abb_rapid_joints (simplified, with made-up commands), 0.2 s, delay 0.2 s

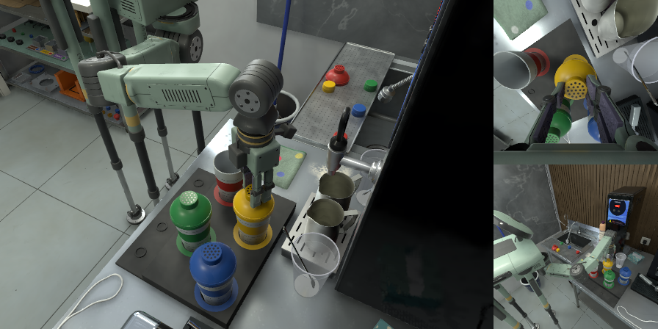R joints 73 106 -77 83 -75 105 -56, 702 -269 994, 0 0 -100, 94 -35 0, 36. Torso joints 613. Base. Camera 980 -653 1578, -42 54 -73, 79 61 0
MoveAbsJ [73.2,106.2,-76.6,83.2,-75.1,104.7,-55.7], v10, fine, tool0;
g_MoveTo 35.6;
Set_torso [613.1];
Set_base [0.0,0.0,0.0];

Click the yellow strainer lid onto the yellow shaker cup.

MoveAbsJ [73.2,106.0,-76.7,83.0,-74.8,104.8,-55.9], v10, fine, tool0;
g_MoveTo 55.8;
Set_base [-0.1,0.0,0.0];
